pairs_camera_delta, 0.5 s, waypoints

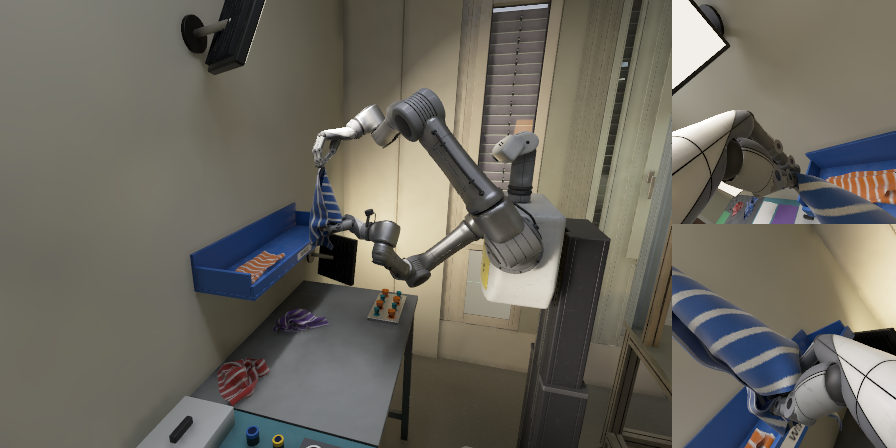R -38 13 1325, -98 20 7, -2 -42 91, 0, tips 17 42 135, 28 53 135, 7 54 136, -11 51 131. L -52 -200 1237, -35 93 4, 88 32 36, 0, tips 18 -46 135, 28 -54 136, 7 -53 136, -11 -52 132. Base. Camera 831, -1 -96 -28

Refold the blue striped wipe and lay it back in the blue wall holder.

R: position x=+27 y=-67 z=+44 rotation rx=+19.3 ry=-11.5 rz=-26.7 thumb thumb_x=+3 thumb_y=+26 thumb_z=-10 index index_x=-6 index_y=-13 index_z=-5 middle middle_x=-1 middle_y=-9 middle_z=-5 ring ring_x=+0 ring_y=+1 ring_z=+0 | L: position x=-10 y=+28 z=-40 rotation rx=+4.4 ry=+16.7 rz=+4.7 thumb thumb_x=+3 thumb_y=-24 thumb_z=-11 index index_x=-6 index_y=+14 index_z=-6 middle middle_x=-1 middle_y=+8 middle_z=-5 | base forward=+0 left=+0 turn_left=+0.0
